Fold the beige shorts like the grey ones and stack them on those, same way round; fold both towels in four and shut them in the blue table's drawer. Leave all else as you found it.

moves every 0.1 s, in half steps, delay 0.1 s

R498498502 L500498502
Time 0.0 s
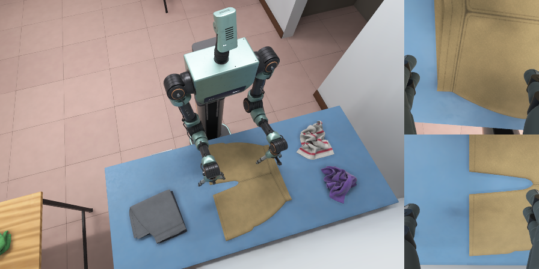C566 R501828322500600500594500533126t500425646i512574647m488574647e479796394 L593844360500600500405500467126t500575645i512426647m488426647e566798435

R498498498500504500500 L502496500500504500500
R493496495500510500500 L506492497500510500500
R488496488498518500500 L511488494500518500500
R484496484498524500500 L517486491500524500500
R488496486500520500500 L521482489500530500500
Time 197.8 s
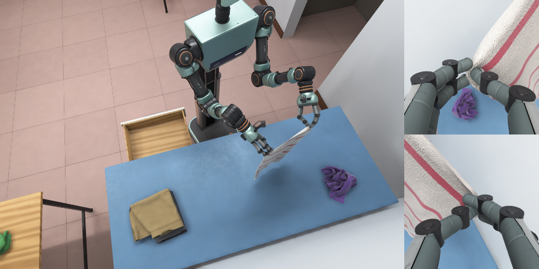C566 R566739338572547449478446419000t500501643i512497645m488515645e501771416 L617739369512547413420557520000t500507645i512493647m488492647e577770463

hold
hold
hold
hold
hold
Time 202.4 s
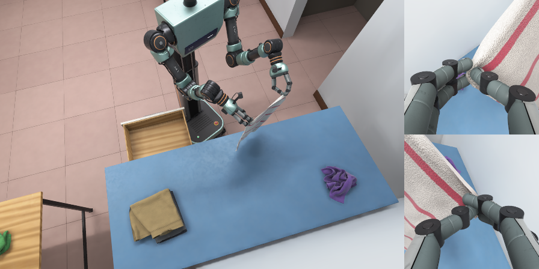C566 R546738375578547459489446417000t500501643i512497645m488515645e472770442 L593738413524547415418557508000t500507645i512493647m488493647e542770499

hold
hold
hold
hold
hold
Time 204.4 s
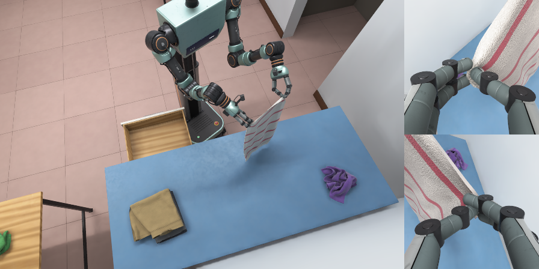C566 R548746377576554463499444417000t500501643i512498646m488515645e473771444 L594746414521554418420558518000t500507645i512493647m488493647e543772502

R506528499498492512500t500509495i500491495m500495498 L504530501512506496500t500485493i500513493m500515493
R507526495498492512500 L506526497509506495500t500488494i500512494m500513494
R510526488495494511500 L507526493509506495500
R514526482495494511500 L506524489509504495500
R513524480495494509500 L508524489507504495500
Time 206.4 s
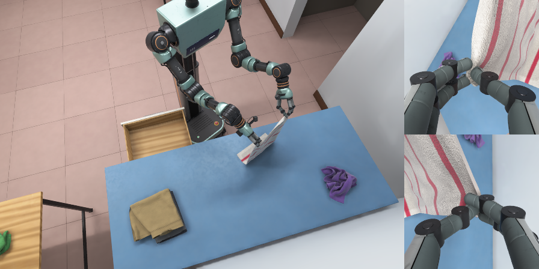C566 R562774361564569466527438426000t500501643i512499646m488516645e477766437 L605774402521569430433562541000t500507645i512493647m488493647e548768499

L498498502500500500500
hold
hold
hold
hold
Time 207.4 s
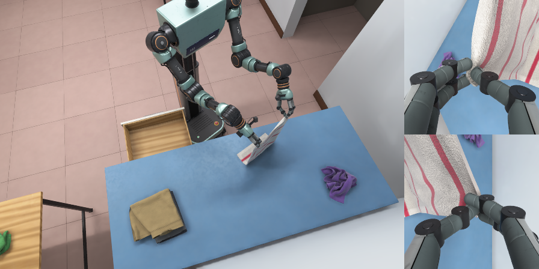C566 R562774361564569466527438427000t500501643i512499646m488516645e477766437 L605774402521569431433562542000t500507645i512493647m488493647e548768499

hold
hold
hold
hold
hold
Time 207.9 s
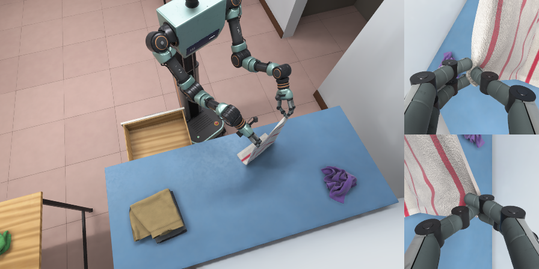C566 R562774361564569466527438427000t500501643i512499646m488516645e477766437 L605774402521569431433562542000t500507645i512493647m488493647e548768499

hold
hold
hold
hold
hold
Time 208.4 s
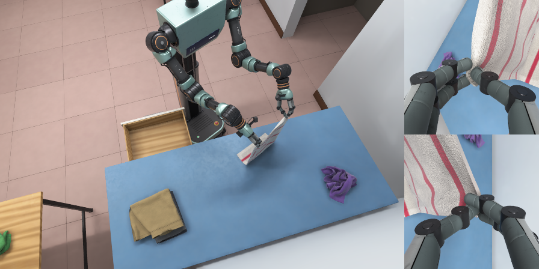C566 R562774361564569466527438427000t500501643i512499646m488516645e477766437 L605774402521569431433562542000t500507645i512493647m488493647e548768499

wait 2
B503500500
B511501500
B523502500
R503502495500500502500 B534502500
B545502500
B551503500
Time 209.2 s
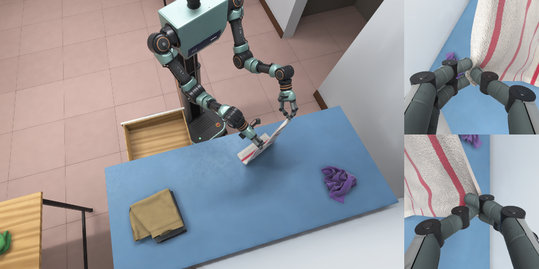C566 R566773356564568465527437427000t500501643i512499646m488516645e482765431 L610773397521569430434562541000t500507645i512493647m488493647e554768493

B555504501
B553504501
B550503500
B542503500
B534502500
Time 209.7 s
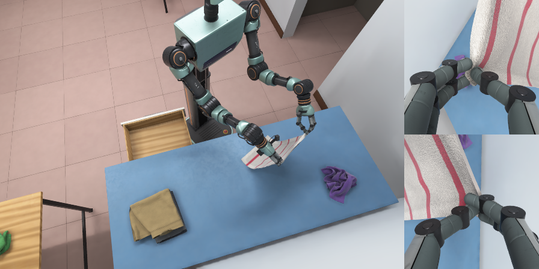C566 R588775333564569466528438427000t500501643i512499646m488516645e504766408 L631775374521569431433562542000t500507645i512493647m488493647e575768470

B523502500
B511501500
hold
hold
hold
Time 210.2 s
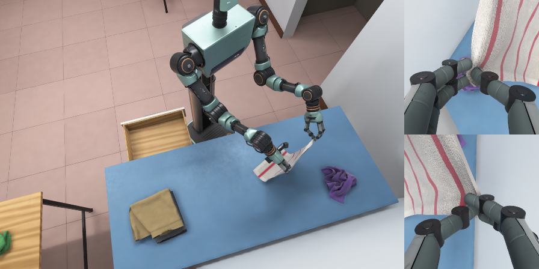C566 R593775327564569466528438427000t500501643i512499646m488516645e508766404 L637775368521569431433562542000t500507645i512493647m488493647e579769466

hold
hold
hold
hold
hold
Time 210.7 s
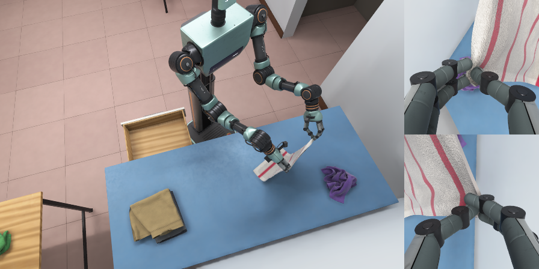C566 R593775327564569466528438427000t500501643i512499646m488516645e508766403 L636775368521569431433562542000t500507645i512493647m488493647e579768466

hold
R497504505 L496504503
R502514498 L502514498
R505526493 L505526493
R507532491498500502500 L507532491502500498500
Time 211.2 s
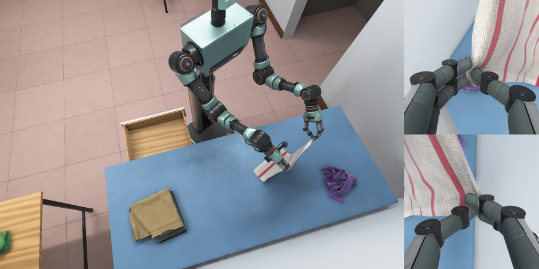C566 R593776327564569466528438427000t500501643i512499646m488516645e508766403 L637776368521569430433562541000t500507645i512493647m488493647e579768466

R507538491 L507538491
R507538491 L507538493
R507538491 L507540493502500498500
R507538491498500500500 L507540493
R507540491498500502500 L509540491
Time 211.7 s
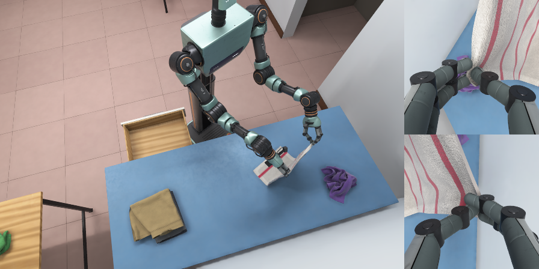C566 R596786325563569465528438427000t500501643i512499646m488516645e507766403 L639786366522570431434562542000t500507645i512493647m488493647e580769467

R507542491 L509540491
R507542491 L509540491502500498500
R507540493498500500500 L507540493
R505540493 L505540493500500498500
R505540495496500501500 L505542495499498496500
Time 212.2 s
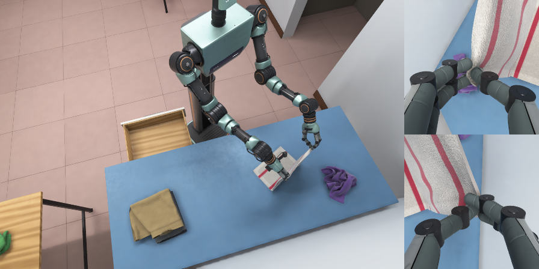C566 R598797322562570465529437428000t500501643i512499646m488516645e508765401 L641797363522570432435562543000t500507645i512493647m488493647e581768466

R505540493 L505542495
R507540495496502501500 L505540493499500496500
R507540493 L507540493497500496500
R507544495496500499500 L507542493
R505542493496500499500 L505542495499498496500
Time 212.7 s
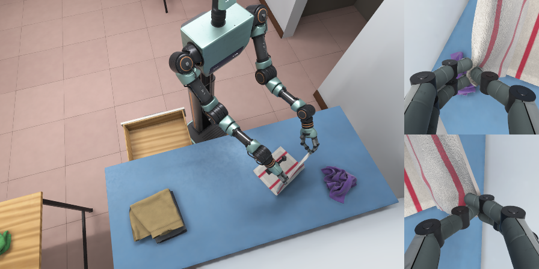C566 R600808320562569462529436429000t500501643i512499646m488516645e509763399 L643808361525569432436565542000t500507645i512493647m488493647e582767466

R503540495 L505540495
R503536495498502500500 L503538495499500496500
R504536497496502501500 L506534497
R504526499 L504528497498498498500
R502520502 L502520500
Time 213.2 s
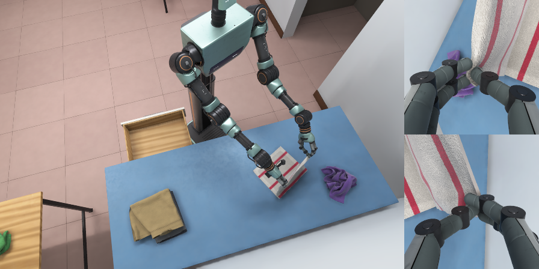C566 R602819317562568460528434431000t500501643i512499646m488516645e511759396 L645819359527568432438566542000t500507645i512493647m488493647e585765463

R500508500 L500508502500500498500
hold
hold
R495496505 L496496503
hold
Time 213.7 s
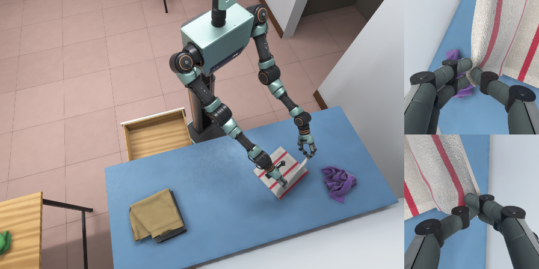C566 R603822317562568459528433431000t500501643i512499646m488516645e513756394 L646822358528567432438567541000t500507645i512493647m488493647e586764463

hold
hold
hold
R497496505
R495494505
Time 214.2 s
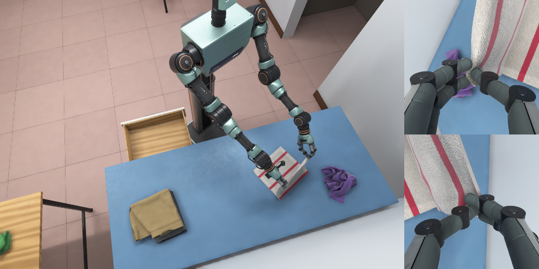C566 R603822317561568459528433431000t500501643i512499646m488516645e513756394 L646822358528568432438567541000t500507645i512493647m488493648e586764463

hold
R497496505
hold
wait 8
L498496502
R496494503e500508500 Le504504497
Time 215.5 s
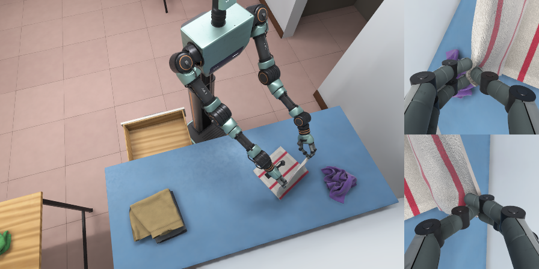C566 R602822317561568459528433431000t500501643i512499646m488516645e512757394 L646822358528568432438567541000t500507645i512493647m488493647e586764463

Re499522504 L498494502e502514498
Re497532507 Le498526500
Re497536507 Le498530500
Re497540507 Le498534500
Re499544506 Le498538500
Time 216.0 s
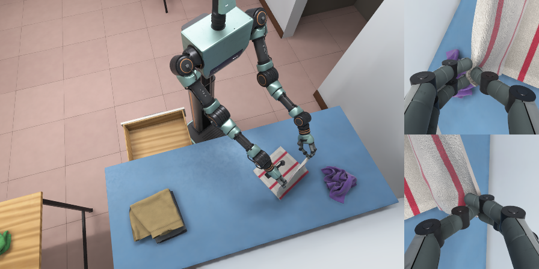C566 R602822317561568459528433431000t500501643i512499646m488516645e511764396 L646822358528568432438567541000t500507645i512493647m488493647e585769463

Re499544504 Le500540498
Re501544504 Le500540498
Re502542502 Le499538496
Re502538500 Le501536496
Re502532500 L498498502e501530496
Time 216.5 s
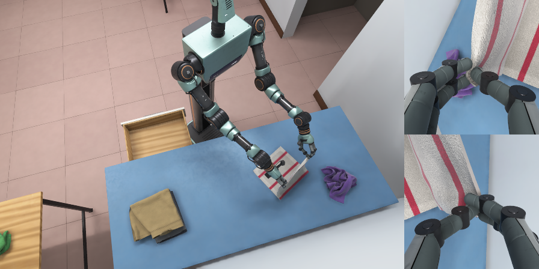C566 R602822317562568459528433431000t500501643i512499646m488516645e510778399 L646822358528568432438567541000t500507645i512493647m488493647e583783464

R498498502e502526498 Le503524495
Re502520498 Le503518495
hold
hold
hold
